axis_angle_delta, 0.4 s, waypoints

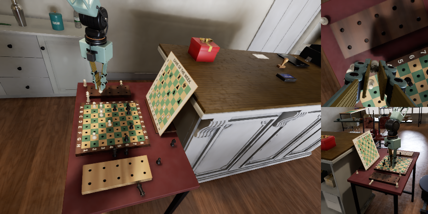R 770 -373 122, 2 -1 -100, -49 -87 0, 15. Base. Camera 3 -395 662, 69 -32 -65, -27 -94 19

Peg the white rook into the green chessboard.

position: -13.5 5.5 -1.3; rotation: 0.42 0.91 0.00 1.4; gripper: 0.9
